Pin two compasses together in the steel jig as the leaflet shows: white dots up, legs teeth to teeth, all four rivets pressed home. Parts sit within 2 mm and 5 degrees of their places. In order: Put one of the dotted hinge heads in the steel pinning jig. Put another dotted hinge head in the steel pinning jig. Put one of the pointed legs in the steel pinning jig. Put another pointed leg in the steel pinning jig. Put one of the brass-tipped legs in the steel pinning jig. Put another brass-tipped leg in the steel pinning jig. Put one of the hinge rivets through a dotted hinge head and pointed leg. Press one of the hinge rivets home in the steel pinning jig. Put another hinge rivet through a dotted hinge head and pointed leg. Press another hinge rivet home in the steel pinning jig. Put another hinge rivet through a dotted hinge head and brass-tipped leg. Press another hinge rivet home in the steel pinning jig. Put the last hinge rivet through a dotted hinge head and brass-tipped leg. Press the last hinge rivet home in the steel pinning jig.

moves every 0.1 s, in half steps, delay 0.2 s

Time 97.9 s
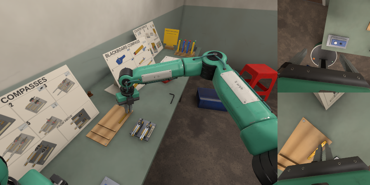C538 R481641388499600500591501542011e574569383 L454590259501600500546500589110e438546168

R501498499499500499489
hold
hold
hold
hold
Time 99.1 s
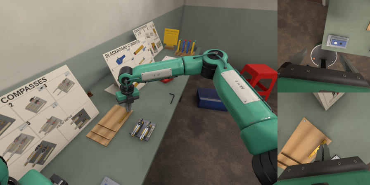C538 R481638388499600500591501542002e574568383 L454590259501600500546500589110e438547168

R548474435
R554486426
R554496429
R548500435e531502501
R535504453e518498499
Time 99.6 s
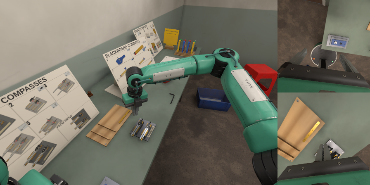C538 R494633371499600500591501542003e586567384 L454590259501600500546500589110e438547168

R523504469
R510502485
hold
R500498497
hold
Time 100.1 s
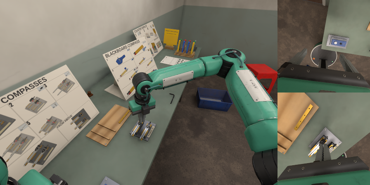C538 R499634364500600500591501542003e590567384 L454590259501600500546500589110e438547168

hold
R501502499497500500500
R500506500494500497500
R500504500494500497500
R500502497
R502500496
R502500496
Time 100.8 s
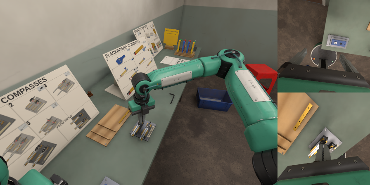C538 R499635364501600496591501542003e589568384 L454590259501600500546500589110e439547168

R502502496
R501502499
R501502499
hold
hold
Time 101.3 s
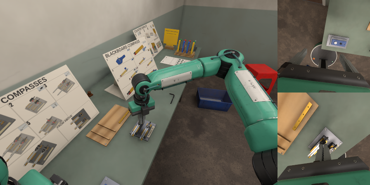C538 R499636364501600496591501542003e589568384 L454590259501600500546500589110e439547168

R501500499501500501500
R500502497
R500504497
R501504499
R501504499
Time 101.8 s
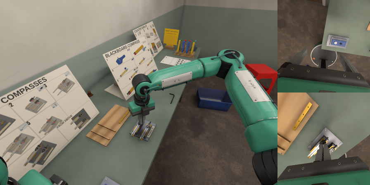C538 R499636364500600497591501542003e590568384 L454590259501600500546500589110e438547168

hold
hold
R501500499
R501498499500500500510
R501498499500500500507
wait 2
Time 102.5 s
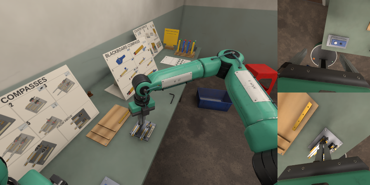C538 R499636364500600497591501542010e590568384 L454590259501600500546500589110e438547168

R500496497
R499492499504502502500
R500488500508502503500
R500488500
hold
hold
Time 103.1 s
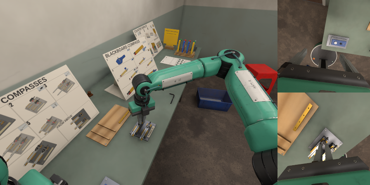C538 R499635364499600500591501541009e590568384 L454590259501600500546500589110e439547168

R501498499500500500491
hold
hold
hold
hold
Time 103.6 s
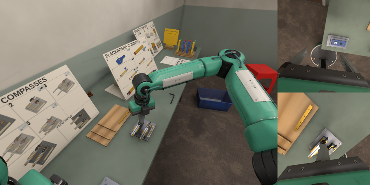C538 R499635365499600500591501541000e590568384 L454590259501600500546500589110e439547168

R502502496
R502506496
R501508499
R501506499
R501508499
R501510499
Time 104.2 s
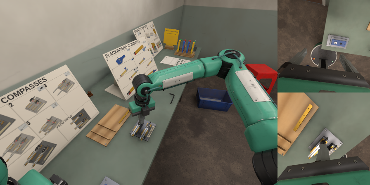C538 R499636364499600500591501541000e590568384 L454590259501600500546500589110e439547168

hold
hold
hold
R501496499
R501490499
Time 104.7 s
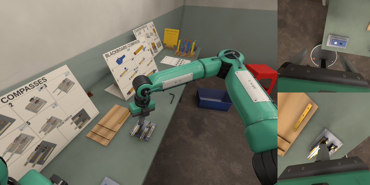C538 R499637364499600500591501541000e590568384 L454590259501600500546500589110e438547168

R501482499
R500478497500500500540
R500468489500498500540
R502456482500498500540
R502444476500500500540e494476494
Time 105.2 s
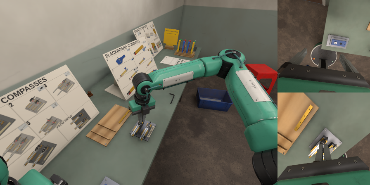C538 R499633364499600500591501541015e590568384 L454590259501600500546500589110e439547168

R499438473500500500526e493470493
R501442475
R502448476
R502460482
R502472487
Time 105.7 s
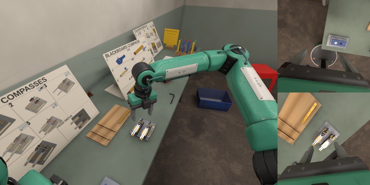C538 R499619358499600500591501542070e590562382 L454590259501600500546500589110e439547168

R502484493
hold
hold
hold
hold
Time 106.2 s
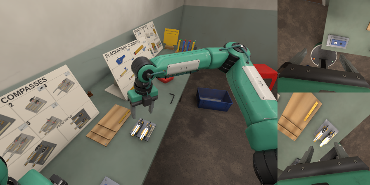C538 R499614356499600500591501542070e590560382 L454590259501600500546500589110e439547168

R500498497
hold
hold
hold
hold
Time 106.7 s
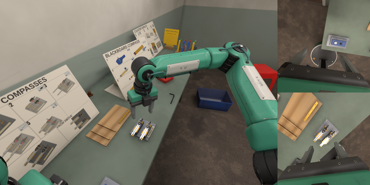C538 R499614356499600500591501542070e589560382 L454590259501600500546500589110e439547168

hold
hold
hold
hold
hold
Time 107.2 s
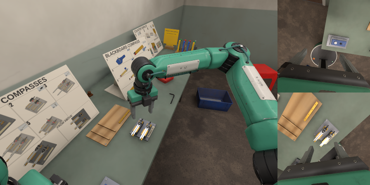C538 R499614356499600500591501542070e589560382 L454590259501600500546500589110e439547168

done
